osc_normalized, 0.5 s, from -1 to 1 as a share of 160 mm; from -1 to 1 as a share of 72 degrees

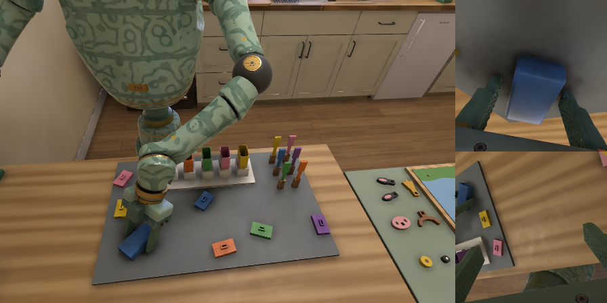R 427 -278 246, 30 37 -88, 0 -92 -39, 110. L 565 65 28, 38 -28 -88, 57 82 -1, 64. Base. Camera 850 251 626, -69 4 -72, 1 100 4

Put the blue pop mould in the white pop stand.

[0.000, 0.000, 0.000, 0.000, 0.000, 0.000, -1.00, -0.001, 0.000, -0.006, 0.000, 0.001, -0.007, 0.27, 0.000, 0.000, 0.000]
